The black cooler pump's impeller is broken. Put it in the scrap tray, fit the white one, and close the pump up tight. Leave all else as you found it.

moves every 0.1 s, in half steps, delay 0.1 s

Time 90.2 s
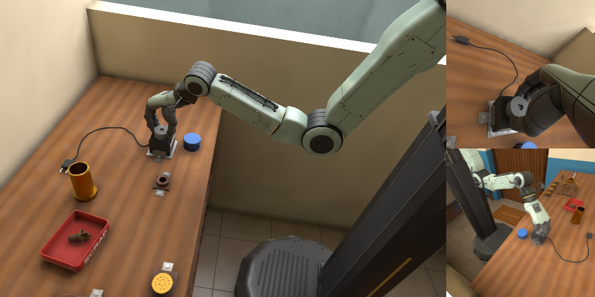C543 R470658439499600499425500566038t518526648i531584650m509584650r487551567e579619404

R500500498502566498500
R500498498502556498500
R500498498502542498500
R500498500500536498500
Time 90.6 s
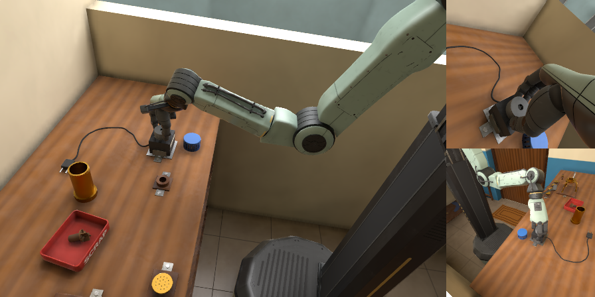C543 R470658439499600500460500592038t517526648i531583650m509584650r487551567e572616401

R500498500500536498500t508538488
R500498498500536498500
R500498498500538498500
R500500500500538500500
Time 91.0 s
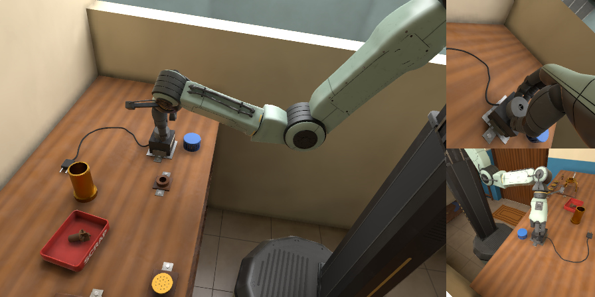C543 R470658439500600500486500599038t516526648i531583650m509584650r487551567e565613401

R502500498500536500500t510538488m498480493
R504498498500536498500t514538488
R504500500500538498500
R506498500498540498500t520537488m498478491
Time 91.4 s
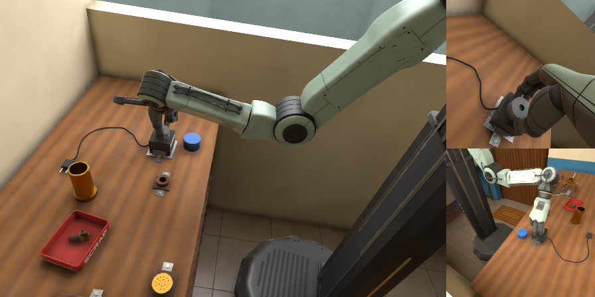C543 R470658439499600500512500599037t508528647i533582650m508586650r487551567e557609400

R504498500498540498500
R500498498500540498500t523537488m499480492
R500498498500540500500
R498498498498532500500t526538488i495480494
